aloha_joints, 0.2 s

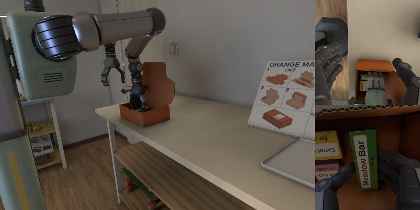R joints 102 2 -112 94 -67 10 91, 475 44 44, 0 1 -100, 0 100 1, 35, tips 0 -29 145, 23 24 147, 0 24 147, -23 24 147. L joints 132 47 -122 127 -74 22 -15, 431 235 192, 0 0 -100, 100 0 0, 95, tips 0 57 145, 23 -56 146, 0 -56 147, -23 -56 147. Torso joints 702. Base. Camera -64 -871 326, 57 78 -24, 80 -60 -7
[2.310, 0.823, -2.124, 2.217, -1.294, 0.387, -0.263, 0.75, 0.000, 0.057, 0.145, 0.023, -0.056, 0.146, 0.000, -0.056, 0.147, -0.023, -0.056, 0.147, 1.777, 0.040, -1.962, 1.643, -1.166, 0.172, 1.596, 0.28, 0.000, -0.029, 0.145, 0.023, 0.024, 0.147, 0.000, 0.024, 0.147, -0.023, 0.024, 0.147, 0.702, 0.000, 0.000, 0.000]

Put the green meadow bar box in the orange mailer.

[2.311, 0.824, -2.123, 2.218, -1.295, 0.387, -0.263, 0.76, 0.000, 0.057, 0.145, 0.023, -0.056, 0.146, 0.000, -0.056, 0.146, -0.023, -0.056, 0.147, 1.754, 0.026, -1.997, 1.629, -1.130, 0.150, 1.596, 0.16, 0.000, -0.020, 0.143, 0.023, 0.019, 0.146, 0.000, 0.019, 0.146, -0.023, 0.019, 0.146, 0.702, 0.000, 0.000, 0.000]
